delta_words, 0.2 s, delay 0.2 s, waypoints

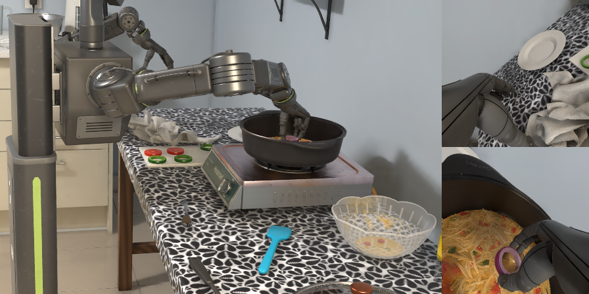R 221 523 1863, 0 100 0, 75 0 67, 41, tips 13 12 105, 20 65 105, 5 66 105, -8 34 48, -18 35 44. L -194 457 2362, 0 100 0, -93 0 -37, 81, tips 13 10 103, 18 -89 104, 3 -90 105, -11 -90 102, -24 -88 86. Base. Camera 682, 1 29 96, 100 -5 0

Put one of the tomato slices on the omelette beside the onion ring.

R left 18 up 75 away 24 ccw 5 open 28t500484500i500517500m500517500r500500503l500499502 L right 0 tipaway 0 B500500500
